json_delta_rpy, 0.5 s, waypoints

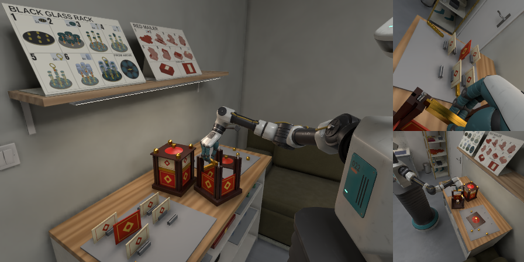R 423 -564 226, 2 2 -100, 66 75 3, 9, tips 15 35 124, 24 59 126, 6 59 125, -10 43 56, -22 42 51. Base. Camera 346 436 724, 14 -93 -33, -99 -15 0

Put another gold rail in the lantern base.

{"arm": {"position": {"x": -0.1, "y": 0.3, "z": -39.6}, "grip": 0.00, "thumb": {"thumb_x": 1.1, "thumb_y": 17.1, "thumb_z": -6.0}, "index": {"index_x": -1.5, "index_y": -9.0, "index_z": -3.0}, "middle": {"middle_x": -1.1, "middle_y": -8.8, "middle_z": -3.7}, "ring": {"ring_x": -0.1, "ring_y": -0.2, "ring_z": 0.1}, "little": {"little_x": 0.3, "little_y": 0.0, "little_z": 0.0}}, "base": {"forward": -0.2, "left": -0.1, "turn_left": 0.0}}
